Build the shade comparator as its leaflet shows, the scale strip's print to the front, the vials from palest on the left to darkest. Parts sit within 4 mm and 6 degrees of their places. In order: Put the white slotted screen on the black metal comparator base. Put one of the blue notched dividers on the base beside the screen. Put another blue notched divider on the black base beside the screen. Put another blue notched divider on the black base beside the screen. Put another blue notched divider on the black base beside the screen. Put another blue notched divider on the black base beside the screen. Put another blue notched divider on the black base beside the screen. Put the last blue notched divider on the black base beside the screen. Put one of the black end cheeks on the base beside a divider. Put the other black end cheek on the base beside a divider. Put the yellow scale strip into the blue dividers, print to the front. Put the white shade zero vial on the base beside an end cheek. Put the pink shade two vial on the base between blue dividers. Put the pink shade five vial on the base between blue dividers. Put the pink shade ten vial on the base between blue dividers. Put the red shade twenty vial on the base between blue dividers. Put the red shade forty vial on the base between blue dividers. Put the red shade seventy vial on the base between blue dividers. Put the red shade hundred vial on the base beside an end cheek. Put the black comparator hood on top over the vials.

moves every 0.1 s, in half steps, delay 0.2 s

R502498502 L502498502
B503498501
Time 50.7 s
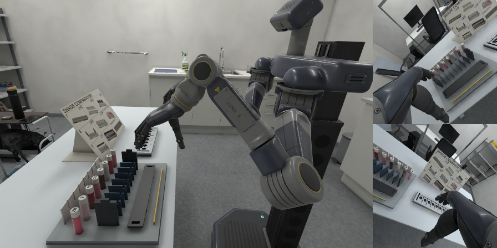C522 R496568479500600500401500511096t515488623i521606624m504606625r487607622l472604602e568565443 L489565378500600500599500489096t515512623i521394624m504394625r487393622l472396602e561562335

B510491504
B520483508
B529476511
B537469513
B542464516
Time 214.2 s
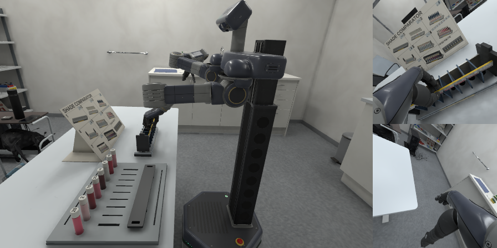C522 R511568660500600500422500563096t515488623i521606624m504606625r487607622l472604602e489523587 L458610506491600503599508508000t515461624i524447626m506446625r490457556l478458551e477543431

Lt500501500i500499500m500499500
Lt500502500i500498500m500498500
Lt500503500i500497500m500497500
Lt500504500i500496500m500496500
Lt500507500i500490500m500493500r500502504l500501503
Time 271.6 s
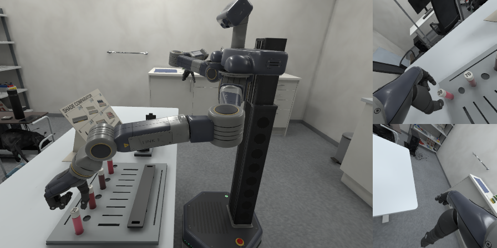C522 R511568659500600500422500563096t515488623i521606624m504606625r487607622l472604602e489521587 L429604357500600500600500503026t515482625i515424626m507456574r490460566l479461559e531544368

L500512500t500495500i500507500e494500502
L500524500
L502524502t500495500i500507500
L502518502500500502500t500495500i500508500
L502508500t500495500i501507500
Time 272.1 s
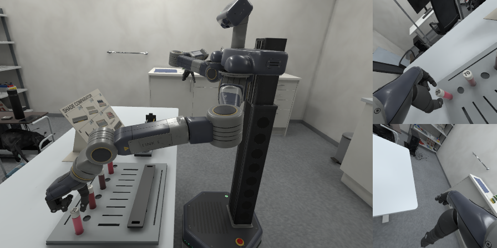C522 R511568659500600500422500563096t515488623i521606624m504606625r487607622l472604602e489521587 L429608357501600500600499503019t515477625i515431626m507456574r490460566l479461559e531546369

Lt500495500i501508500
Lt500495500i501507500
Lt500498500i500504500
L502500500t500495499i500506498r500500499
Lt501491497i502510496m500500497r500500497l500500498
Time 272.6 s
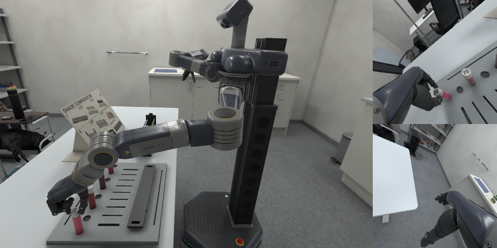C522 R511568659500600500422500563096t515488623i521606624m504606625r487607622l472604602e489521587 L429609357500600500600500503010t515473625i515439627m507456574r490460566l479461559e531547369

Lt501488497i502511496l501500497
Lt501487497i502512497m500500497r500500497
Lm500500497r500500497l501499497
Lt501488497i502512496m500500497r500500497
Lm500500497r500500497l500500498
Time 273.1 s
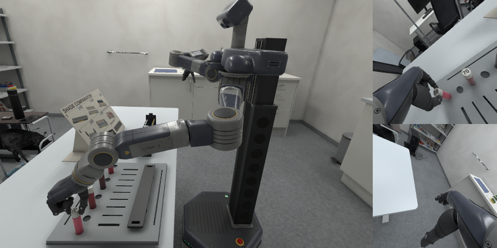C522 R511568659500600500422500563096t515488623i521606624m504606625r487607622l472604602e489521587 L429609357500600500600500503009t515472625i516440626m507456570r490460562l479461556e531547369

Lm500500497r500499497l500500498
L502496500
L502484500m500500497r500499497l500499498
L502468502
L502448504m500500497r500499498
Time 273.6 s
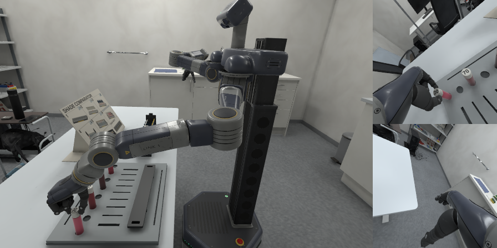C522 R511568659500600500422500563096t515488623i521606624m504606625r487607622l472604602e489521587 L429608357500600500600500503009t515472625i516440626m507456566r490459558l479460553e531546369

L502432508m500499498l500499499e504462496
L505422524e504448494
L509418542r500499499l500499499
L512426562
L514434578
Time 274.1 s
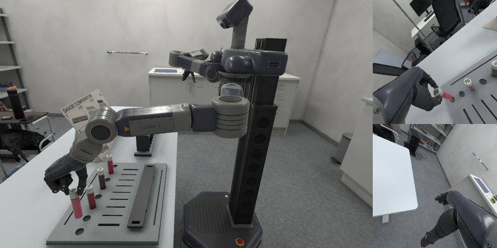C522 R511568659500600500422500563096t515488623i521606624m504606625r487607622l472604602e489522587 L430590363500600500600500503009t515472625i516440626m507455563r490458556l478459551e534535367

L516450588e506452502
L515462594e504452504
L517472599e494456508
L517478601
L517482603e484492506
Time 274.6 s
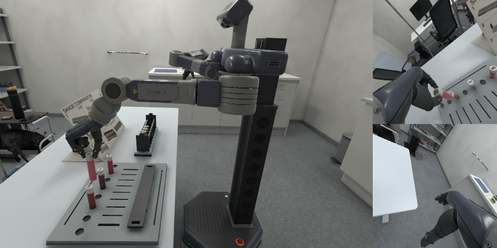C522 R511568659500600500422500563096t515488623i521606624m504606625r487607622l472604602e489521587 L433577387500600500600501503009t515472625i516440626m507455563r490458556l478458551e536522368

L517486603e476512503
L517488601e466514507
L517490601e456518511
L517492603e450516515
L517494603e441508522
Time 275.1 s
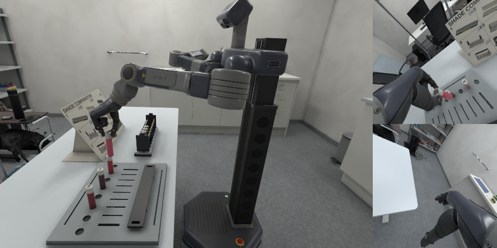C522 R511568659500600500422500563096t515488623i521606624m504606625r487607622l472604602e489521587 L437573416499600500600501503009t515472625i516440626m507455563r490458556l478458551e528523370

L519496601e437516526
L519498601
L517498603
L517498603
L517500601e430484558
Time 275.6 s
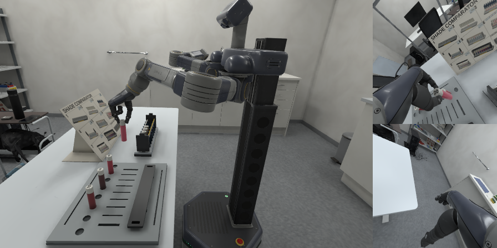C522 R511568659500600500422500563096t515488623i521606624m504606625r487607622l472604602e489521587 L442572445499600500600501503009t515472625i516440626m507455563r490458556l478458551e511525378

L519502601e432486564
L519504601e434488572
L517506601e438490578
L517504601t502488497r499499500e442496584
L517506601e448500589
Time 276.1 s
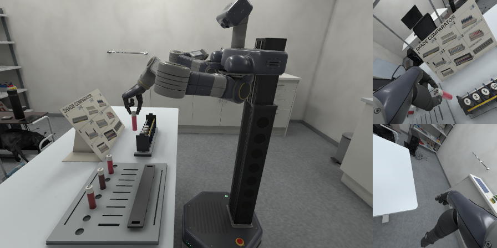C522 R511568660500600500422500563096t515488623i521606624m504606625r487607622l472604602e489521587 L446573474500600500600500503009t515472625i516440626m507455563r490458556l478458551e492521397

L517510599e455500593
L519514599e461508597
L517520595e469512593
L516526588e478516587
L514530570e486518572
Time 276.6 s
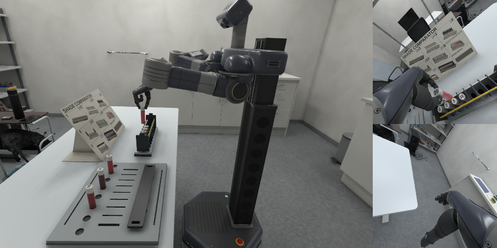C522 R511568660500600500422500563096t515488623i521606624m504606625r487607622l472604602e489521587 L450577502500600500600500503009t516472625i516440626m507455563r490457556l478458551e480522424

L511534548502500500500e491522550
L507532526e495518532
L504526510e498512514
L504512502e498512504
L502502498e500502504
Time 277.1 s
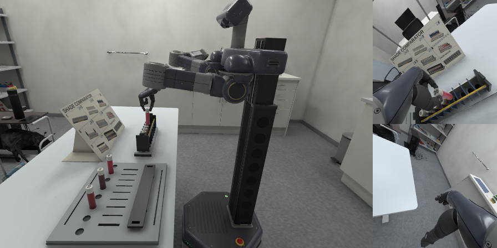C522 R511568660500600500422500563096t515488623i521606624m504606625r487607622l472604602e489521587 L452586514500600500600500503009t516472625i516440626m507455563r490457556l478458551e477527436

hold
hold
hold
hold
L502498496
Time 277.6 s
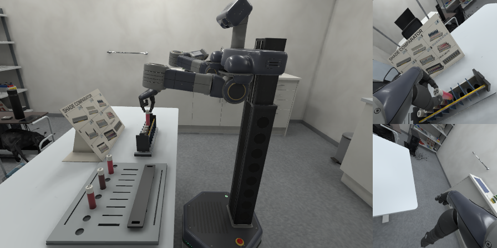C522 R511568660500600500422500563096t515488623i521606624m504606625r487607622l472604602e489521587 L452587515500600500600500503009t516472625i516440626m507455563r490457556l478458551e477527436

L504498494
hold
hold
hold
L500510498
L498524496500500498500
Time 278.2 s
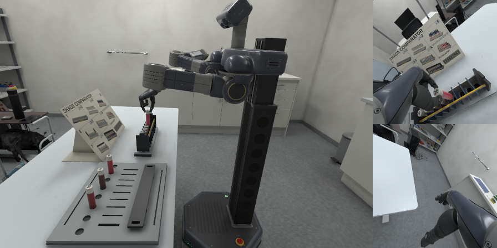C522 R511568660500600500422500563096t515488623i521606624m504606625r487607622l472604602e489521587 L452586514500600500600500503009t516472625i516440626m507455563r490457556l478458551e477527436

L498538496
L500546498
L502548498
L502546498500500500500
L502536498e498516506
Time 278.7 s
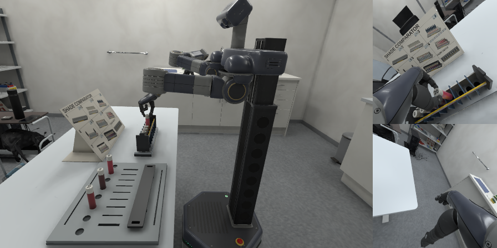C522 R511568660500600500422500563096t515488623i521606624m504606625r487607622l472604602e489521587 L451596514501600500600499503009t516472625i516440626m507455563r490457556l478458551e477533436

L502524498e500506506
hold
L502502498
hold
hold
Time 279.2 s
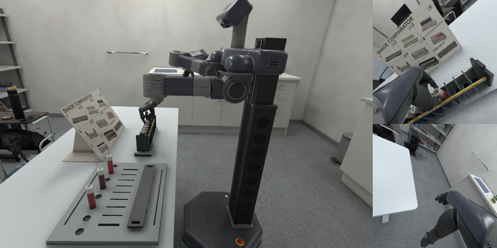C522 R511568660500600500422500563096t515488623i521606624m504606625r487607622l472604602e489521587 L451603514501600500600499503009t516472625i516440626m507455563r490457556l478458551e477536437

hold
L502500498
L500504498
L500504498
L502504498
L502504498
L502506500
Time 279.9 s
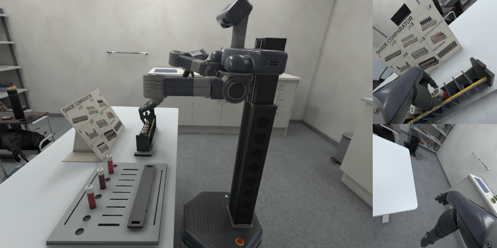C522 R511568660500600500422500563096t515488623i521606624m504606625r487607622l472604602e489521587 L451604514501600500600499503009t516472625i516440626m507455563r490457556l478458551e477536437

L502508500
L502508498
L502506498
L502504498
hold
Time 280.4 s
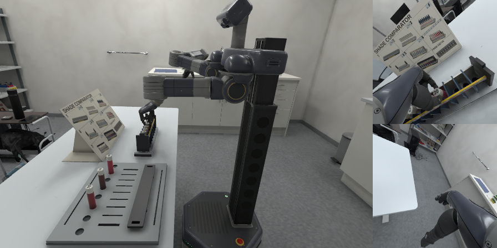C522 R511568660500600500422500563096t515488623i521606624m504606625r487607622l472604602e489521587 L451607514501600500600499503009t516472625i516440626m507455563r490457556l478458551e477538437

hold
Lt500494499i500506499
Lt499500500i500501500
Lt500502500i500499500
Lt500503500i500498500
Lt501503500i500496500
Lt500507499i500490499m500500502r500501502l500501501
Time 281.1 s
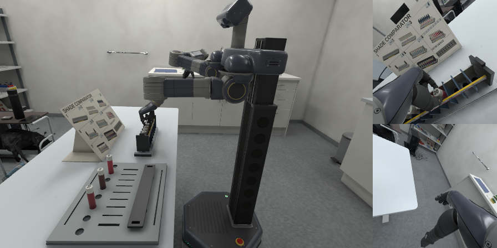C522 R511568660500600500422500563096t515488623i521606624m504606625r487607622l472604602e489521587 L451607514501600500600499503013t516475625i516438626m507455563r490457556l478458551e477538437

Lt500509499i500487499m500499504r500500504l501503503
Lt499505500m500500506r500501504l501502505
Li499495500m499500506r501503504
Lm499501505r500502504l500500502
Lm500501504r500501504l500500502
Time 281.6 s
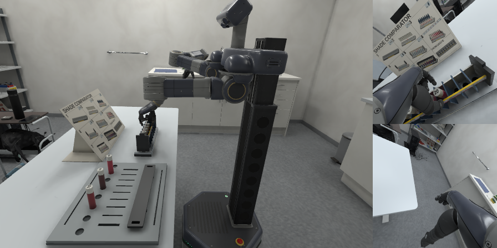C522 R511568660500600500422500563096t515488623i521606624m504606625r487607622l472604602e489521587 L451607514501600500600499503027t515482624i516425625m507455569r490459561l479461555e477538437

Lm500501504r500499503
L502490498r500500502l501500502
L502476498r500500502
L500466492l500500502
L497462480
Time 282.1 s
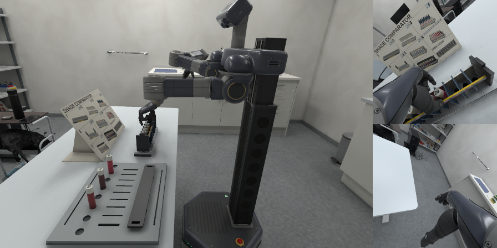C522 R511568660500600500422500563096t515488623i521606624m504606625r487607622l472604602e489521587 L451605514501600500600499503027t515482625i515424626m506456574r490460565l479461558e477537437

L491466460l500500501e503478460
L484472438e508476442
L478480419e514478424
L476484407
L473484401
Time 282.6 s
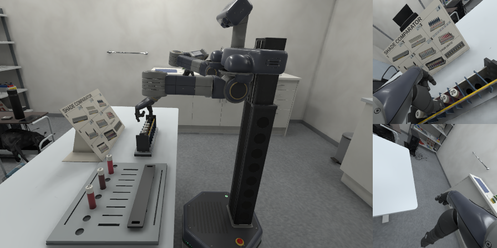C522 R511568660500600500422500563096t515488623i521606624m504606625r487607622l472604602e489521587 L447597501501600500600499503027t515482625i515424626m506456574r490459566l478461559e479531423

L473490399e534490413
L473492399e540486417
L473494399e544492423
L473496399e548496427
L473498399500500502500e552496431
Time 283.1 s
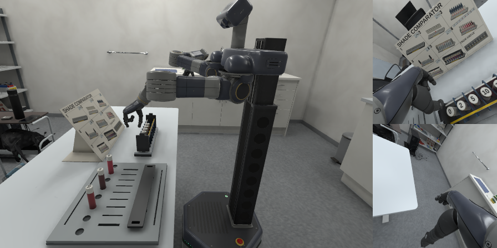C522 R511568660500600500422500563096t515488623i521606624m504606625r487607622l472604602e489521587 L440594473501600500600499503027t515482625i515424626m506456574r490459566l478461559e489528399

L473500397e552502439
L473502399e551504445
R502498498 L475508401e549506453
L475516403e543508463
L476520415
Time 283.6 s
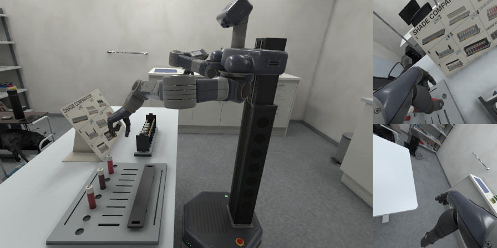C522 R511568660500600500422500563096t515488623i521606624m504606625r487607622l472604602e489521587 L432595445501600500600499503027t515482625i515424626m506456574r490459566l478461559e504528382

L482526433
L489530456
L495528476498500502500
L500518490
L502506496
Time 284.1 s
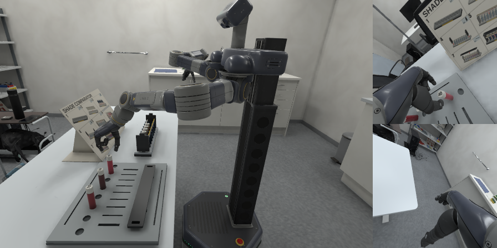C522 R511568659500600500422500563096t515488623i521606624m504606625r487607622l472604602e489521587 L427602429500600500600500502027t515482625i515424626m506456574r490459566l478461559e510533377

hold
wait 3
L502500502
hold
hold
hold
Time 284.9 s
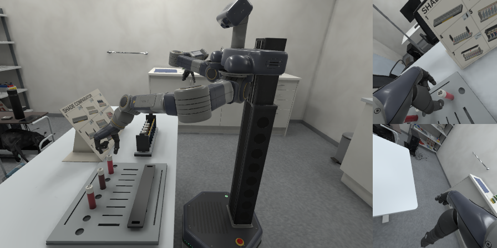C522 R511568659500600500422500563096t515488623i521606624m504606625r487607622l472604602e489521587 L427603429500600499600500503027t515482625i515424626m506456574r490459566l478461559e510534377

L502510498502500500500t500494500i500505500
L502524498
L502526498t500494500i500506500e494508504
L502518500t500495500i500506500e494502504
L502508500t500495500i500506500e498506502
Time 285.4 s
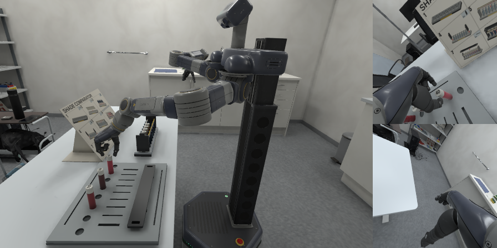C522 R511568659500600500422500563096t515488623i521606624m504606625r487607622l472604602e489521587 L427608429500600500600500503019t515477625i515429626m506456574r490459566l478461559e510536378

L502502500t500495500i500506500
Lt500495500i500506500
Lt500495500i501506500
Lt500499499i500502499
Lt500494498i501506498m500500499r500500499
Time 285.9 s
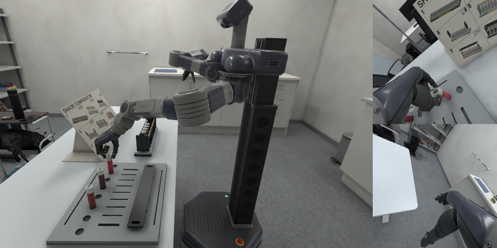C522 R511568660500600500422500563096t515488623i521606624m504606625r487607622l472604602e489521587 L427609429500600500600500503009t515471625i515437626m506456574r490459566l478461559e510537378

Lt501490497i501510497m500500497r500500497l501500497
Lt501489497i501510497
Lt501489497m500500497r500500497
Lm500500497r500500497l501499498
Lm500500497l501499498
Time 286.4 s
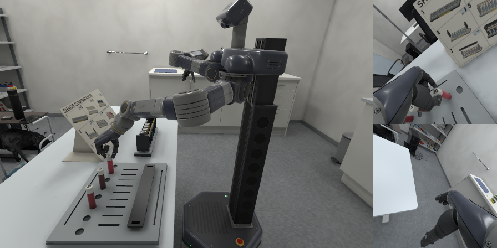C522 R511568659500600500422500563096t515488623i521606624m504606625r487607622l472604602e489521587 L427609429500600500600500503008t515470624i515438625m506456572r490460563l479461557e510537378

Lm500500497r500500497l500500498
L502496500m500500497r500500497l500500498
L502484500
L502468500m500500497r500499497l500499498
L504448506
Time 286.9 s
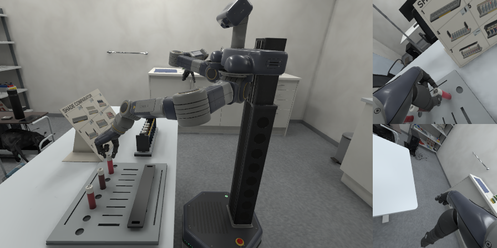C522 R511568659500600500422500563096t515488623i521606624m504606625r487607622l472604602e489521587 L427607429500600500600500503008t515470624i515438625m506456567r490460559l479460553e510536378

L508432516m500500497l500499498e498458504
L511426536e488452514
L518426561m500499498r499499499l500499499
L524436579
L526450589e459468539
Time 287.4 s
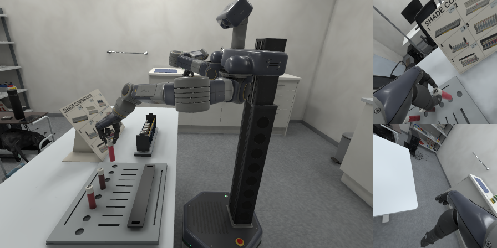C522 R511568659500600500422500563096t515488623i521606624m504606625r487607622l472604602e489521587 L429590438500600500600500503008t515470624i515438625m506455563r490459557l478459551e508526380

L525460595e453468549
L527466597e451478555
L529474597e450486559
L529476599e450484567
L529480601e452486573
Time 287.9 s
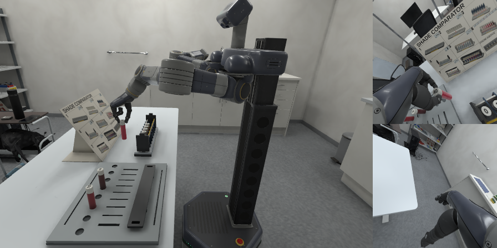C522 R511568660500600500422500563096t515488623i521606624m504606625r487607622l472604602e489521587 L436579464500600500600500503008t515470624i515438625m506455563r490458556l478458551e496518393

L529484601e456488579
L529488601e460490583
L529492601502500500500e464496589
L529496601e468504591
L531502599e473508595
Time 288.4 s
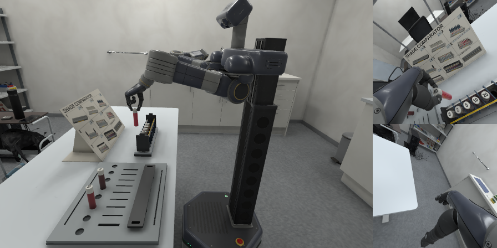C522 R511568660500600500422500563096t515488623i521606624m504606625r487607622l472604602e489521587 L443575493500600501600500503008t515470624i515438625m506455563r490458556l478458551e484515416

L529512597e479512595
L528520591e486518592
L522530573e492522576
L517538550e496522558
L509536526
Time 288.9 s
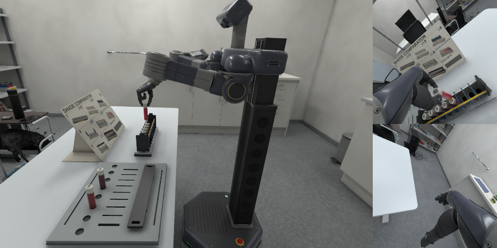C522 R511568660500600500422500563096t515488623i521606624m504606625r487607622l472604602e489521587 L450580519500600501600500503008t515470624i515438625m506455563r490458556l478458551e479519441

L506526510
L504514502
hold
hold
hold
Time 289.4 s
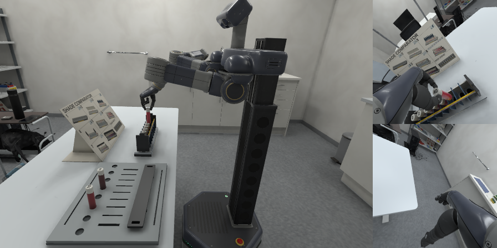C522 R511568660500600500422500563096t515488623i521606624m504606625r487607622l472604602e489521587 L451586523500600501600500503008t515470624i515438625m506455563r490458556l478458551e478522445

hold
L502498496
hold
hold
hold
L504510498
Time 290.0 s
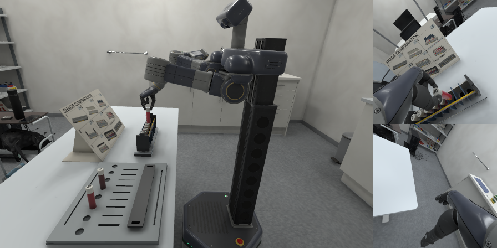C522 R511568660500600500422500563096t515488623i521606624m504606625r487607622l472604602e489521587 L451586523500600501600500503008t515470624i515438625m506455563r490458556l478458551e478522445

L504524496
L502538496
L500546498e498520510
L502548500
L502544498500500502500
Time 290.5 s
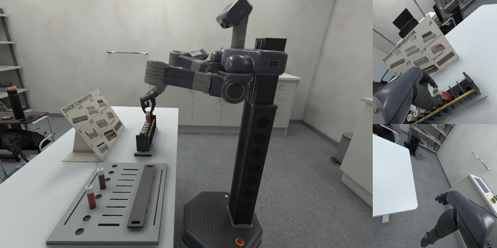C522 R511568660500600500422500563096t515488623i521606624m504606625r487607622l472604602e489521587 L452594523500600501600500503008t515470624i515438625m506455563r490458556l478458551e477526446

L504536498
L502524498
L502510498
hold
hold
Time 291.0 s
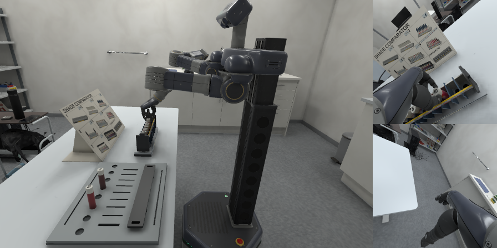C522 R511568660500600500422500563096t515488623i521606624m504606625r487607622l472604602e489521587 L452603523500600501600500503008t515470624i515438625m506455563r490458556l478458551e477531447

L502500498
L502504498
L502504498
L502504498
L502504498
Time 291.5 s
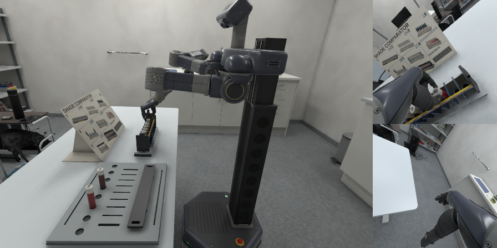C522 R511568660500600500422500563096t515488623i521606624m504606625r487607622l472604602e489521587 L452604523499600501600501503008t515470624i515438625m506455563r490458556l478458551e477532447

L502504498
L502506498
L502508500
L502508500
L502506498
